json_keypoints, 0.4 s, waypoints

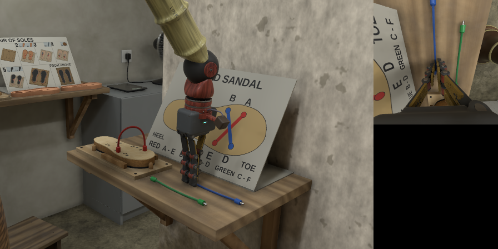R 638 -84 20, 1 5 -100, -100 -1 -1, 5. Camera -31 -711 407, 69 67 -26, 71 -71 4
{"arm": {"points": [636.8, -89.9, 140.0, 650.0, -83.9, 20.2, 625.2, -84.1, 20.0]}}

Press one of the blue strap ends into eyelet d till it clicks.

{"arm": {"points": [634.9, -88.8, 149.9, 646.2, -82.4, 30.2, 626.2, -82.8, 30.0]}}
